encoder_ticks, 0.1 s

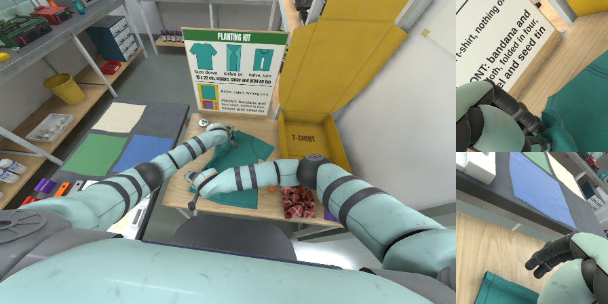R joints 58 5 -90 91 39 -68 82, 293 172 882, 1 2 -100, 62 78 2, 50, tips 12 8 104, 18 71 106, 3 71 105. L joints 39 14 -43 66 23 -56 54, 570 59 862, 13 -3 -99, -97 22 -14, 0, tips 13 -30 105, 17 -42 105, 3 -41 105. Torso joints 371. Base. Head 7 55. Camera 76 9 1489, 54 7 -84, 12 -99 0
2712,2101,1020,3083,2495,1269,2981,50,12,8,104,18,71,106,3,71,105,2490,2208,1562,2803,2314,1415,2668,0,13,-30,105,17,-42,105,3,-41,105,371,0,0,2048,2124,2679

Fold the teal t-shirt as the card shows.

2759,2105,1006,3065,2546,1352,2870,51,12,8,104,18,71,106,3,71,105,2499,2199,1536,2751,2313,1494,2624,0,17,-65,86,15,-19,92,4,-31,99,371,0,0,2048,2124,2679
